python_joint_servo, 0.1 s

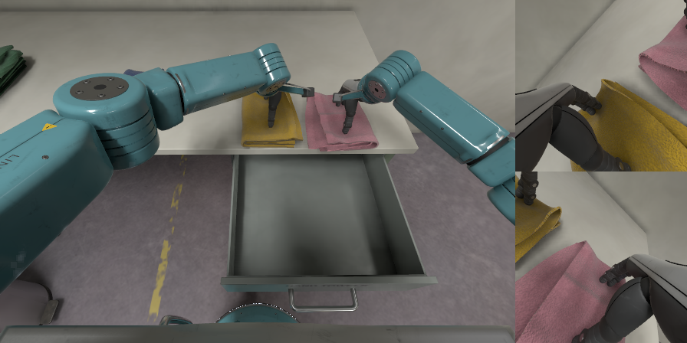R joints 62 34 -54 83 33 -69 43, 643 -234 828, 0 0 -100, 100 -6 0, 91, tips 15 -5 124, 21 98 126, 4 104 125. L joints 87 -7 -95 43 49 -58 64, 666 -35 828, 0 1 -100, -100 1 0, 93, tips 16 4 124, 21 -104 125, 4 -104 125. Torso joints 253. Base. Head 0 57. Camera 160 0 1294, 54 0 -84, 0 -100 0
right.servo_j([1.085, 0.591, -0.938, 1.442, 0.579, -1.204, 0.750])
right.gripper.move(0.091)
right.move_thumb(0.015, -0.005, 0.124)
right.move_index(0.021, 0.098, 0.126)
right.move_middle(0.004, 0.104, 0.125)
left.servo_j([1.515, -0.122, -1.653, 0.756, 0.860, -1.013, 1.115])
left.gripper.move(0.093)
left.move_thumb(0.016, 0.004, 0.124)
left.move_index(0.021, -0.104, 0.125)
left.move_middle(0.004, -0.104, 0.125)
torso.move(0.253)
base.move(0.000, 0.000, 0.000)
head.move(0.000, 0.998)

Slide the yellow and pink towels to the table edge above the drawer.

right.servo_j([1.065, 0.618, -0.934, 1.493, 0.577, -1.221, 0.768])
right.gripper.move(0.090)
right.move_middle(0.004, 0.104, 0.126)
left.servo_j([1.501, -0.089, -1.635, 0.864, 0.807, -1.066, 1.176])
left.gripper.move(0.092)
left.move_thumb(0.017, 0.004, 0.125)
left.move_index(0.021, -0.103, 0.125)
left.move_middle(0.004, -0.103, 0.125)
